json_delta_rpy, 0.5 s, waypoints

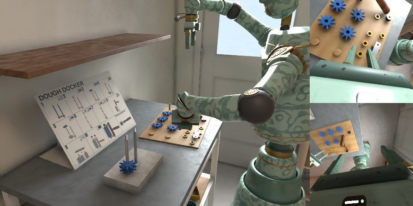R 495 -120 361, 0 0 -100, 0 -100 0, 110. L 416 251 58, 16 -61 -77, -97 -25 0, 32. Base. Camera 179 1216 552, 34 -87 -36, -93 -36 -1

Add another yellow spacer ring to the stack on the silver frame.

{"left": {"position": {"x": -1.1, "y": 0.4, "z": -34.9}, "rotation": {"roll": -0.1, "pitch": 0.1, "yaw": 0.1}}, "base": {"forward": -0.1, "left": 0.0, "turn_left": 0.0}}
